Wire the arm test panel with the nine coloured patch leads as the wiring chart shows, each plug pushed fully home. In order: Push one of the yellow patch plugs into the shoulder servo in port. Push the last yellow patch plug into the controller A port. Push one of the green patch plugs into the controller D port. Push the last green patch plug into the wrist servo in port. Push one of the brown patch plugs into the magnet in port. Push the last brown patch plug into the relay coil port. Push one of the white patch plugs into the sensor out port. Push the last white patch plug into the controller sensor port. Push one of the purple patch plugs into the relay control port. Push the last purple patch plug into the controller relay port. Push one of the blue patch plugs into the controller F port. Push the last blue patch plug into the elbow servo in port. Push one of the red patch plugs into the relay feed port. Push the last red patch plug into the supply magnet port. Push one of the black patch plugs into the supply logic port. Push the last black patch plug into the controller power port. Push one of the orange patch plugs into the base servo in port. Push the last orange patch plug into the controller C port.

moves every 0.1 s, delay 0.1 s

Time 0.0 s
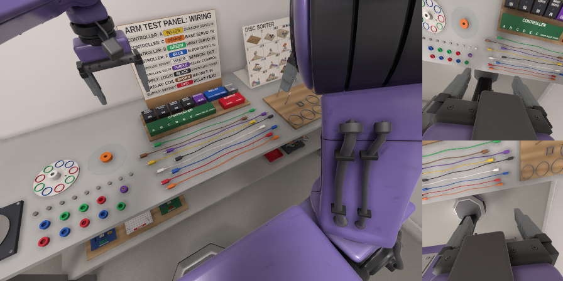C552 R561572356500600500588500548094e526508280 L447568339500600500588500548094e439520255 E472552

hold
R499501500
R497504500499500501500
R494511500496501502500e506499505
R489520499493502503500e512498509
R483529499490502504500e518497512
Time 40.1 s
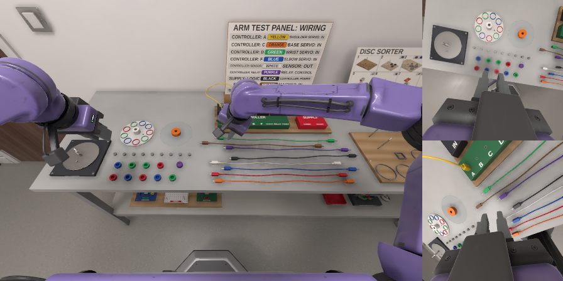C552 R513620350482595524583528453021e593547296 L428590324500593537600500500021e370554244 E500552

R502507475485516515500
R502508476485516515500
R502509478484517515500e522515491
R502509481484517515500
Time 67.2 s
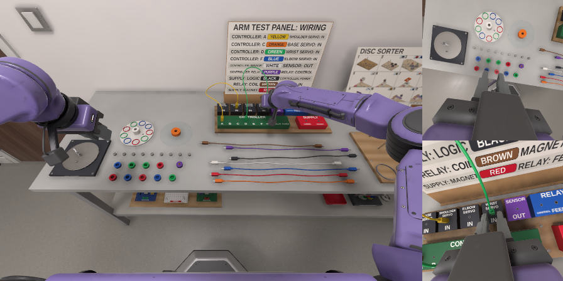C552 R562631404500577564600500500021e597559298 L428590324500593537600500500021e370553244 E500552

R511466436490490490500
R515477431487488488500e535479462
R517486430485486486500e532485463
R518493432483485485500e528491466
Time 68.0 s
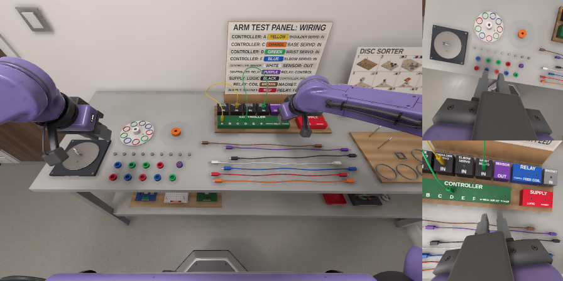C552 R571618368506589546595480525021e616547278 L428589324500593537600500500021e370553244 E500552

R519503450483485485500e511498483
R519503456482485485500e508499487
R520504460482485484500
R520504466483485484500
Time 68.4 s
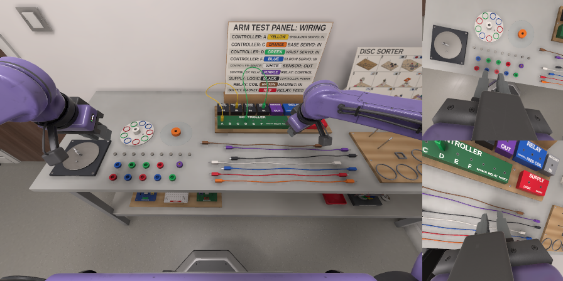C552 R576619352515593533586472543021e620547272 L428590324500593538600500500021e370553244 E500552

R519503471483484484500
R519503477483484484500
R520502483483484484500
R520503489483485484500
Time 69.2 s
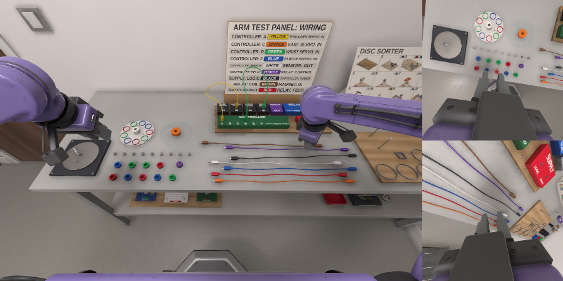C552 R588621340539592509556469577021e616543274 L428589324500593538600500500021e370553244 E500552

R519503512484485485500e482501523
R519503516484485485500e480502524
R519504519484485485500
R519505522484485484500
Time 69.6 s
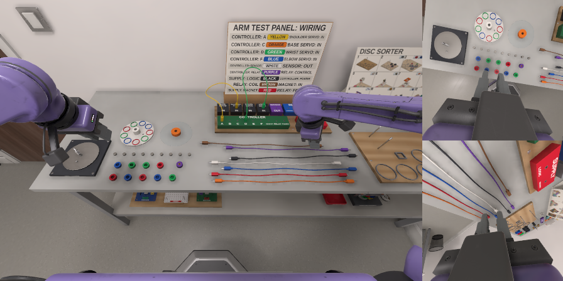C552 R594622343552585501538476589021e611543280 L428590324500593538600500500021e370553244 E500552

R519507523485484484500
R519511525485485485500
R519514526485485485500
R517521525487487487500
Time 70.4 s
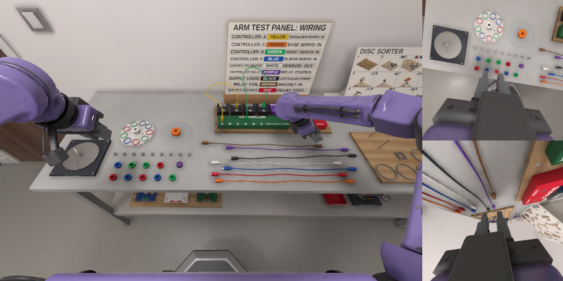C552 R604631357575566496507498600021e598552295 L428590324500593538600500500021e370553244 E500552

R502513502499498499500
hold
hold
hold
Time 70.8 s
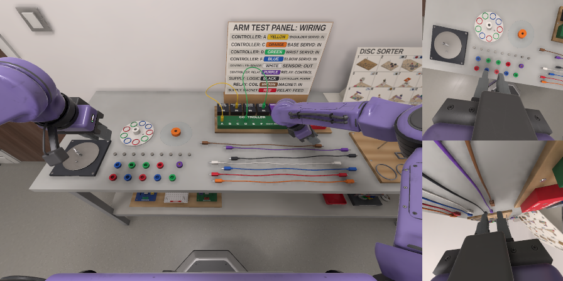C552 R605636358577564497504500600021e597556297 L428590324500593538600500500021e370553244 E500552

hold
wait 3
R508504500
R515509501
R521515501
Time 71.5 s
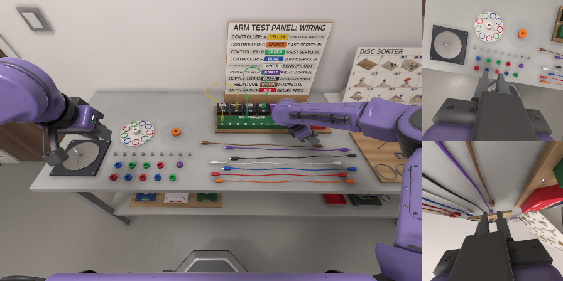C552 R606637358576564497504500600021e597556297 L428590324500593538600500500021e370553244 E500552

R521519501500499500500
R516520500
R510519500
R505516500
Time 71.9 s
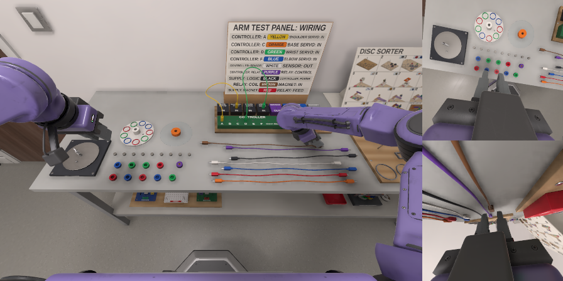C552 R612642359576564497503500600021e599559297 L428590324500593538600500500021e370553244 E500552

R502513500
R500508500
hold
R500504500501500500497
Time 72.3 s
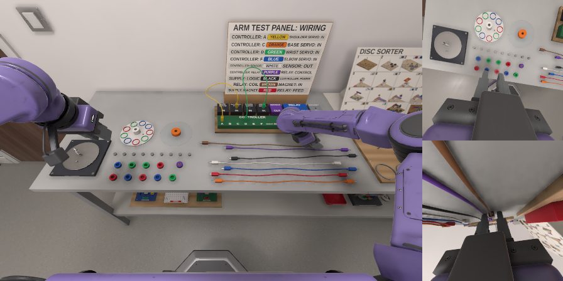C552 R613645359577564498503500600021e598561298 L428590324500593538600500500021e370554244 E500552

R500504500500500500479
Re503505499
R500503500500500501500
hold
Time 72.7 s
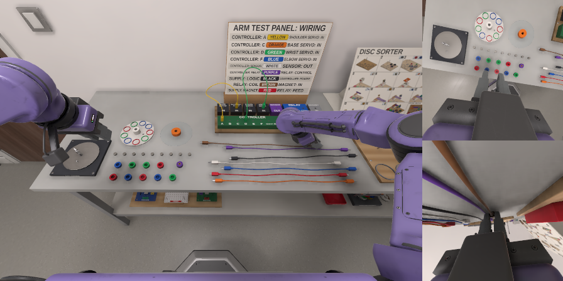C551 R613645359577563498503500600011e598562298 L428590324500593538600500500021e370554245 E500552

hold
hold
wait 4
R501489501501501502500
R503475503503503503500
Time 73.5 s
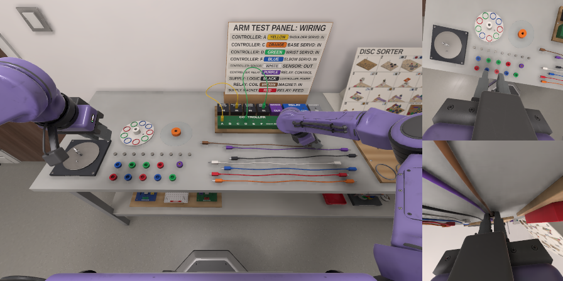C551 R613645359577564498503500600011e599562298 L428590324500593538600500500021e370553244 E500552

R506461506507507507500
R509453508511511510500
R511455509514513513500
R512462511515515514500e519486481
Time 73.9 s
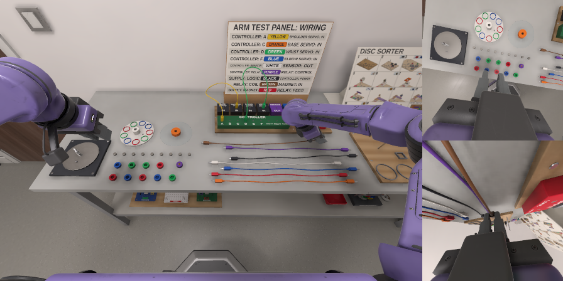C552 R614637360573568498508495600011e602557294 L428590324500593537600500500021e370553244 E500552

R513470511515515515500
R514475511516516515500
R514478510516515516500
R514479510516515516500
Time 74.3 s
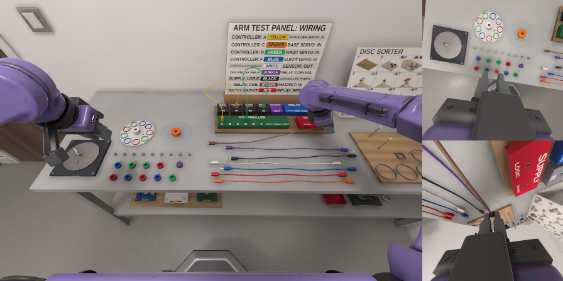C552 R617626363562579499525482595011e607553289 L428590324500593538600500500021e370554244 E500552

R513480509516515516500
R514481508516516515500
R514480507517516515500
R514479506516516515500
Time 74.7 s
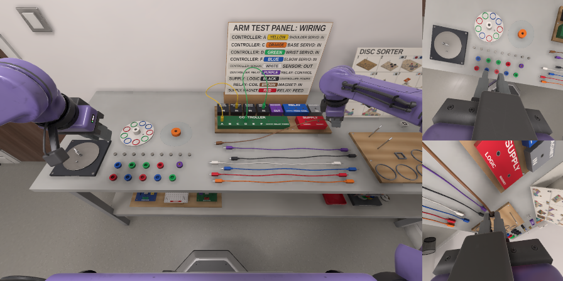C552 R621620366548588504543473586011e612552284 L428590324500593538600500500021e370554244 E500552

R513477505517516516500
R513477505516515516500
R512478506516515516500
R511480508516515516500e513504484
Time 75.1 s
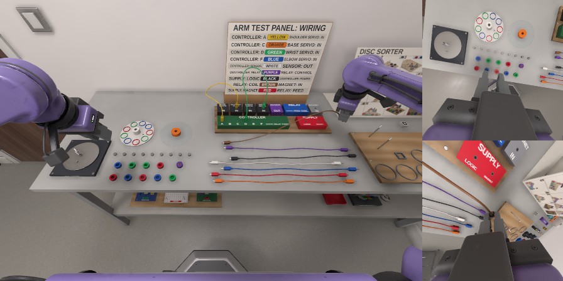C552 R625614368535593512561468572011e617552279 L428590324500593538600500500021e370554244 E500552

R510483512516516515500e510505488
R508486516516516515500e508508492
R506491522517516515500e505507497
R503496526517515516500
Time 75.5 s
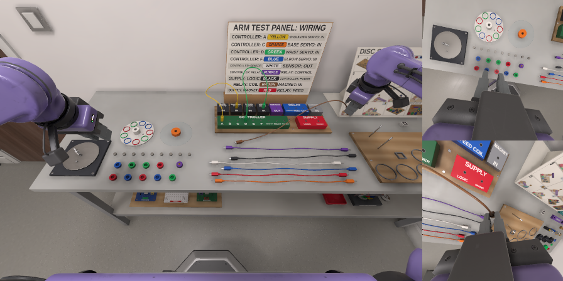C552 R629608371522595523577468556011e620552275 L428590324500593538600500500021e370554244 E500552

R502502529517515516500
R500505532517515516500
R498511533516516515500
R496514534516516515500
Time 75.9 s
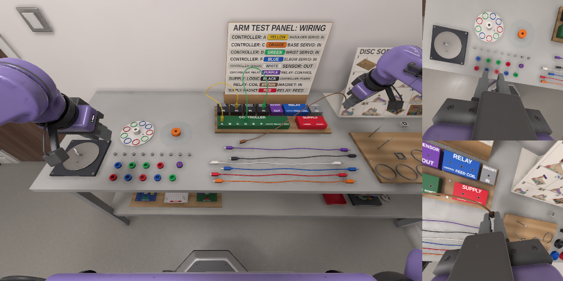C552 R629608379512593536589474537011e620555275 L428590324500593538600500500021e370554244 E500552

R494519535517516515500
R494523535517515515500
R493529537517515515500
R493534538516514515500
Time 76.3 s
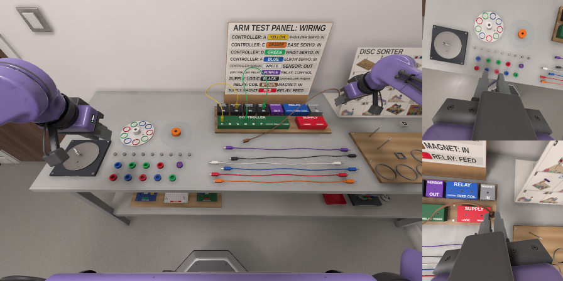C552 R628613389505587549597485518011e619558279 L428590324500593538600500500021e370554244 E500552

R493539539514513513500
R494540537511510510500
R496537533508507506500
R497531526
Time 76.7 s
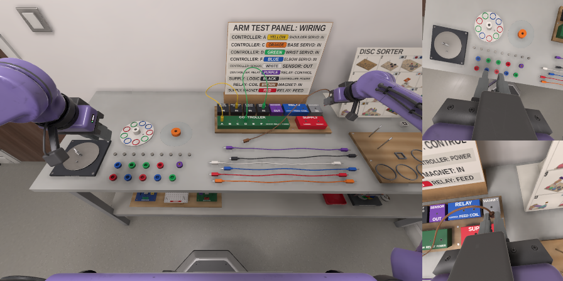C552 R626623401500579561600497503011e615565285 L428590324500593538600500500021e370554244 E500552

R498521517
hold
R499505504501500500500
hold
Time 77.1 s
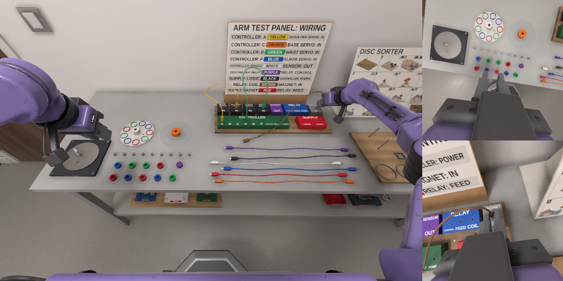C552 R625631407500577564600500500011e609571291 L428590324500593538600500500021e370554244 E500552

hold
hold
hold
hold
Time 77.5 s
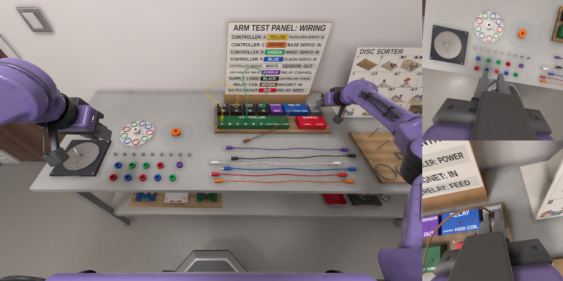C552 R625631408500576565600500500011e609572292 L428590324500593538600500500021e370554244 E500552

hold
hold
hold
hold
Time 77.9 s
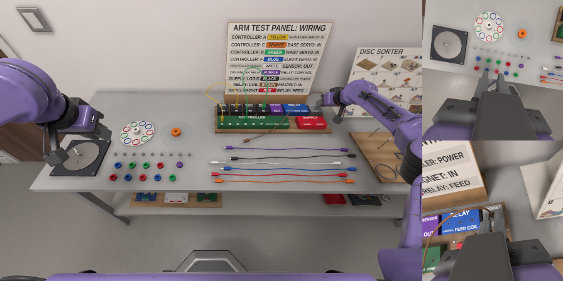C552 R625631408500576565600500500011e609572292 L428590324500593538600500500021e370554244 E500552

hold
R499502499
R499504499
R499506499
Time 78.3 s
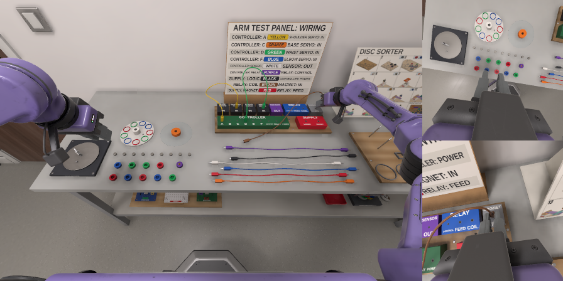C552 R625631408500576565600500500011e609572292 L428590324500593538600500500021e370554244 E500552

R499507500
R499507500
R500507500
R500508500
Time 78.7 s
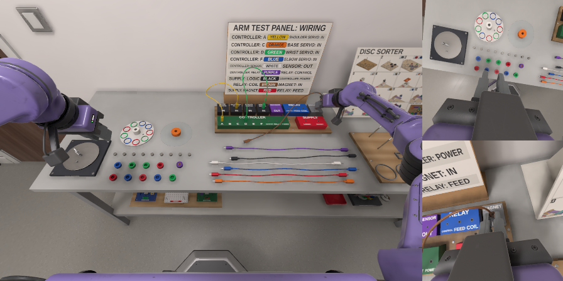C552 R625633408500576565600500500011e609572292 L428590324500593538600500500021e370554244 E500552

R500510500
R500511500
R500512500
R500514500
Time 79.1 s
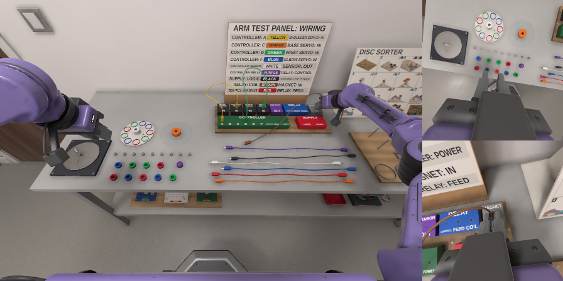C551 R625634408500575566600500500011e609573292 L428590324500593538600500500021e370554245 E500552

R500515500
R500517500
R500515500
R500517500
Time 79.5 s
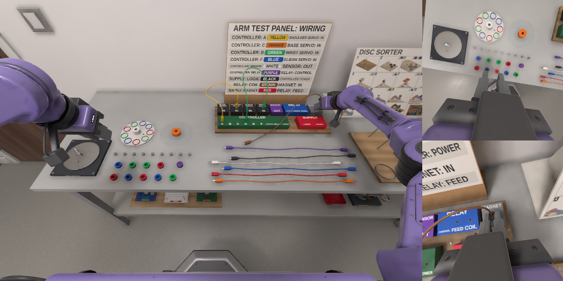C551 R625635408500575566600500500011e609574293 L428590324500593538600500500021e370554245 E500552

R500519500
R500521500
R501504501498500500500
hold
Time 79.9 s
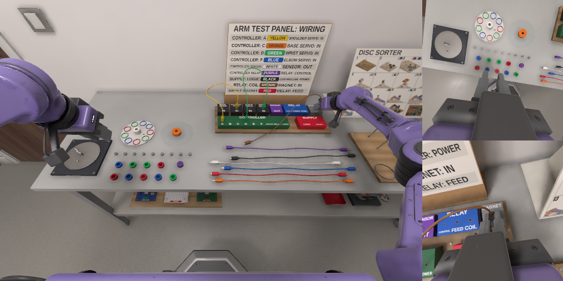C551 R626635409500574567600500499011e609575294 L428590324500593538600500500021e371554246 E500552

hold
hold
R500504501
hold
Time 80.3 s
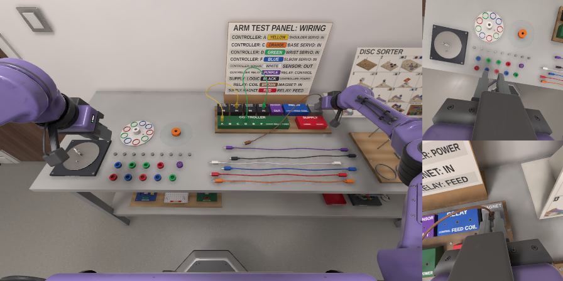C551 R625635408500575566600500499011e609573292 L428590324500593538600500500021e370554245 E500552

R499504500498499500510
R499503500497499500500
R499501500
R500498499499500500500
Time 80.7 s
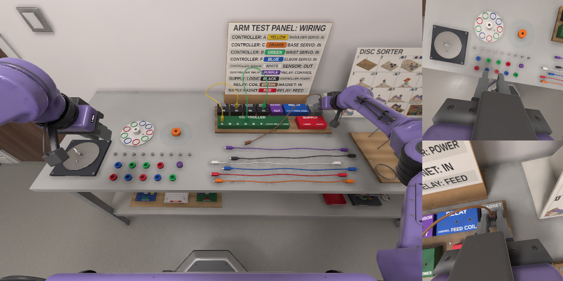C552 R625636408500576565600500500021e608574292 L428590324500593538600500500021e370554244 E500552

hold
hold
R501496496
R500487489
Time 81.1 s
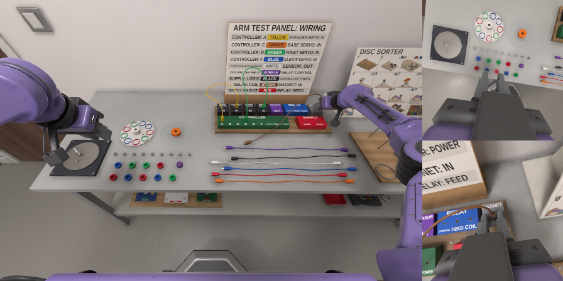C552 R625636407500576565600500500021e608573292 L428590324500593538600500500021e370554244 E500552

R499475477499501500500
R496462464498501501500
R490459452495503503500
R482463443492505506500e533465450
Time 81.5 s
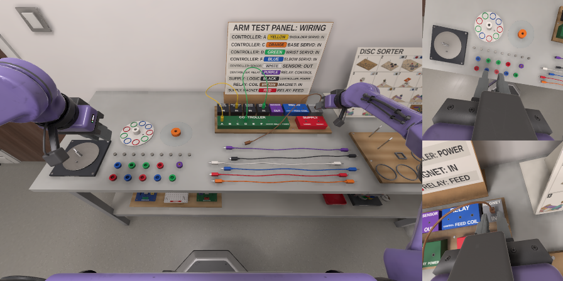C552 R625630402500577564600500499021e614567286 L428590324500593537600500500021e370554244 E500552

R474472436487508509500e529475451
R468482432484510511500
R464489431482511512500
R462495433481512513500
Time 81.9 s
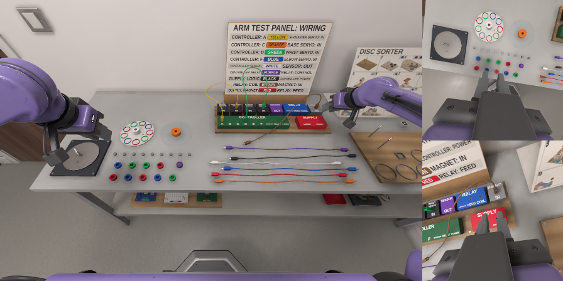C552 R619620385499582557599507492021e623557272 L428590324500593537600500500021e370554244 E500552

R461499436480513513500
R460501440479513513500
R460503445479513514500
R460503449479512514500e504499489
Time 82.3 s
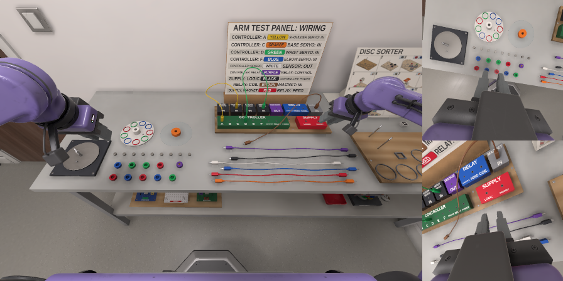C552 R608619366494591541596517477021e628555262 L428590324500593537600500500021e370554244 E500552

R460504455479513514500e501498496
R460503460479513513500
R460503467480513513500
R460503474480512513500
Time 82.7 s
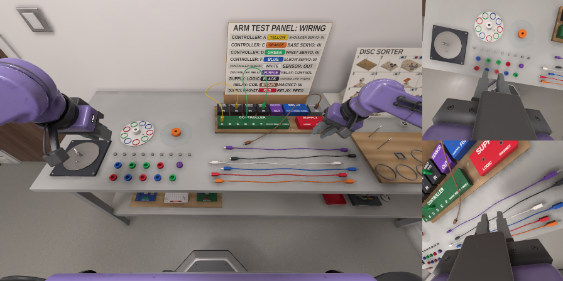C552 R596620352485596523589524461021e629555259 L428590324500593538600500500021e370554244 E500552

R460504480480512514500
R461504487480513514500
R461503494480513514500
R461503500480513514500
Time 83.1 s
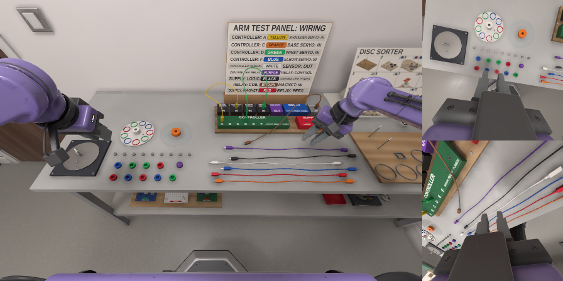C552 R584621345474596506579525445021e626551263 L428590324500593538600500500021e370554244 E500552

R461503506480513514500
R461503511480513514500e477501537
R461503516481513514500
R461504520481513513500
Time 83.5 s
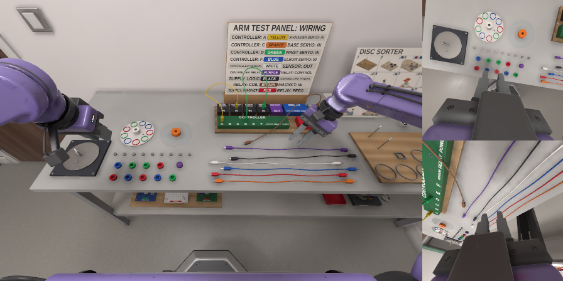C552 R573622345460591491567522429021e619549273 L428590324500593538600500500021e370554244 E500552

R461505524481513513500
R460506528481513513500
R461509530482513514500
R461513532482513514500
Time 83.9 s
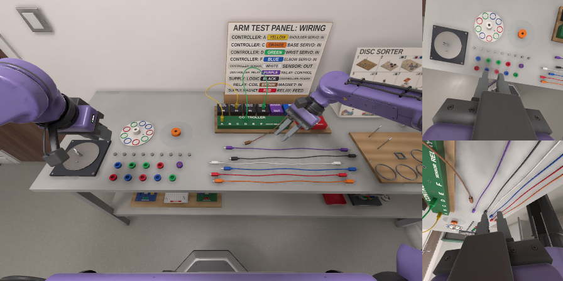C552 R561623352447582479554514417021e610552286 L428590324500593538600500500021e370554244 E500552

R464518531483512513500
R468524529485511511500
R474529524489508509500
R482531517492506506500
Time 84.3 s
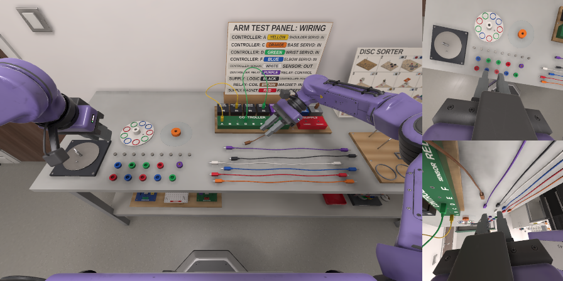C552 R550628361434570472542504410021e599561298 L428590324500593538600500500021e370554244 E500552

R490527510
R496518505
hold
hold
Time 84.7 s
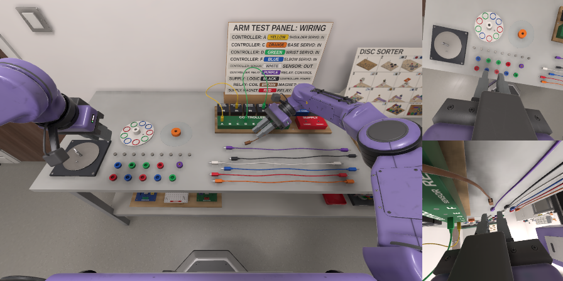C552 R546636365429564471538500407021e591571302 L428590324500593538600500500021e370554244 E500552

hold
R500501500
hold
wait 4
R493504497
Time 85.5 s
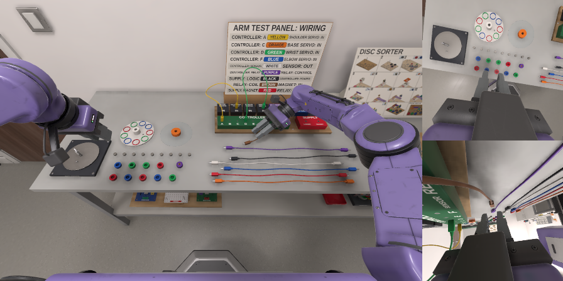C552 R545637365429564471537500407021e591572303 L428590324500593538600500500021e370554244 E500552

R487509495
R483514493
R484518494
R488519496
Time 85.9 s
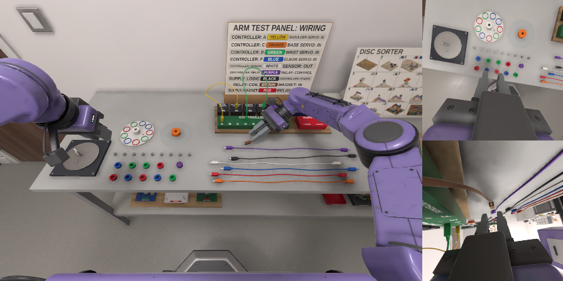C552 R542639364429564471537500407021e591572303 L428590324500593538600500500021e370554244 E500552

R493518497
R496515499
R498512499
hold
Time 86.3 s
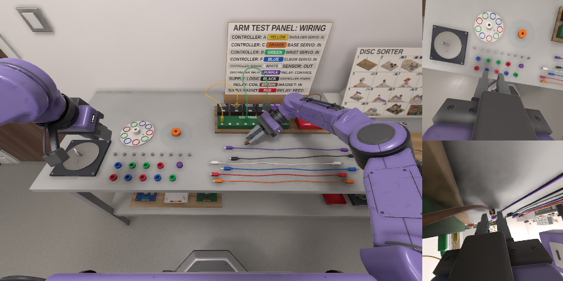C552 R540645363429564471538500407021e589574303 L428590324500593538600500500021e370554244 E500552

R500504500
hold
R501501500500500500479
hold
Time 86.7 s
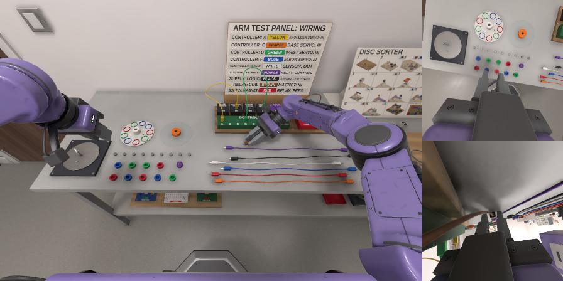C552 R540646363429564471538500407016e589575304 L428590324500593538600500500021e370554244 E500552

hold
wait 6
R502487500501499499500
R505471500503498498500e513481495
R510452500506496496500e519466490
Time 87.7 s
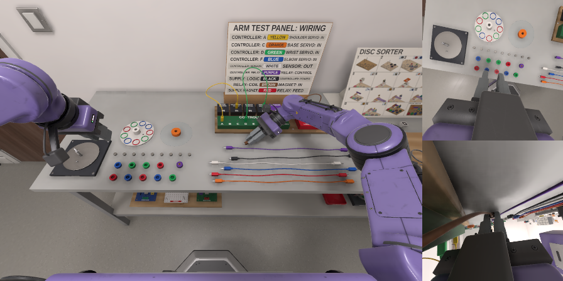C552 R540646363429564471538500407011e589575303 L428590324500593538600500500021e370554244 E500552

R516439499509494494500e521456486
R523432499513491492500
R528429499515489490500
R532431500517488488500
